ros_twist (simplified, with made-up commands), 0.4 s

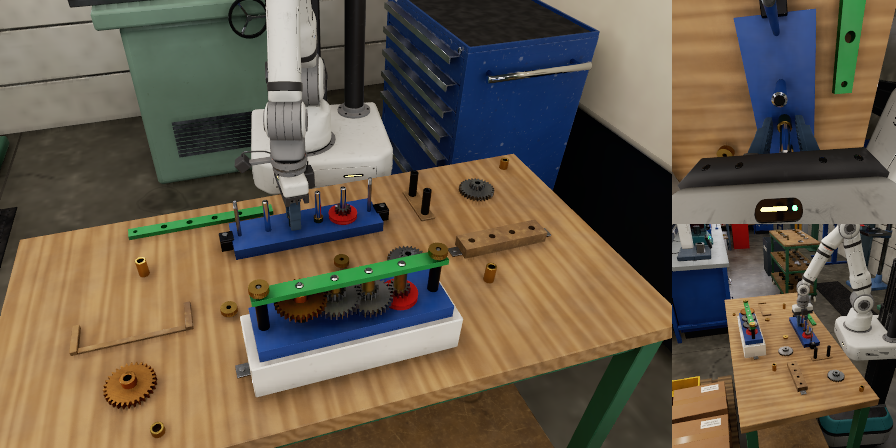R 383 -42 44, 0 0 -100, -99 -16 0, 32. Base. Camera 1248 -50 724, -77 9 -63, 12 99 -1

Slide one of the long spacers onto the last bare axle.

twist: {linear: {x: 0.009, y: -0.037, z: 0.178}, angular: {x: 0.00, y: 0.00, z: 0.00}}
gripper: {position: 0.036}
cmd_vel: {linear: {x: 0.000, y: 0.000}, angular: {z: 0.000}}
